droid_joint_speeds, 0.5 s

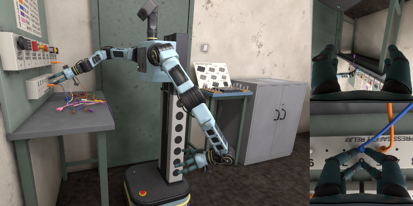R joints 98 47 -113 110 18 -59 8, 635 -179 961, 91 -1 -42, 2 100 1, 10, tips 19 -13 130, 19 13 130, -19 6 128, -19 -7 128. L joints -14 50 -118 43 66 98 -97, 2 365 605, 64 -67 -39, 68 72 -12, 112, tips 19 66 131, 19 -66 131, -19 -66 131, -19 66 131. Torso joints 641. Base. Camera 420 1070 1101, -34 -91 -24, -94 34 2

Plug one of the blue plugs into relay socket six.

[-0.02, 0.01, -0.03, 0.04, -0.09, -0.01, 0.05, 0.85, 0.000, -0.005, 0.000, 0.000, 0.004, 0.000, 0.000, 0.015, 0.003, 0.000, -0.015, 0.003, 0.00, 0.00, 0.00, 0.00, 0.00, 0.00, 0.00, 0.00, 0.000, 0.000, 0.000, 0.000, 0.000, 0.000, 0.000, 0.000, 0.000, 0.000, 0.000, 0.000, 0.000, 0.000, 0.000, 0.000]
